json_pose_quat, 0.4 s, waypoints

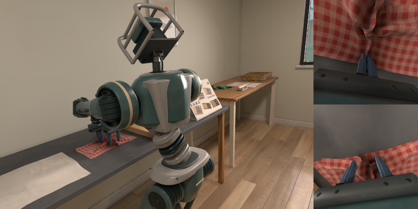R 430 0 834, 6 0 -100, -3 100 0, 51. L 562 19 814, -9 0 -100, -4 100 0, 2. Base. Camera -569 630 1336, 68 -69 -25, -73 -68 -8
{"right": {"position": [0.430, 0.000, 0.834], "rotation": [0.029, -0.016, 0.999, 0.001], "gripper": 0.051}, "left": {"position": [0.562, 0.019, 0.814], "rotation": [0.045, 0.019, -0.999, 0.001], "gripper": 0.002}, "base": [0.000, 0.000, 0.000]}

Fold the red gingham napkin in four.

{"right": {"position": [0.428, 0.001, 0.816], "rotation": [0.022, -0.011, 1.000, 0.001]}, "left": {"position": [0.561, 0.019, 0.812], "rotation": [0.045, 0.018, -0.999, 0.000], "gripper": 0.001}}
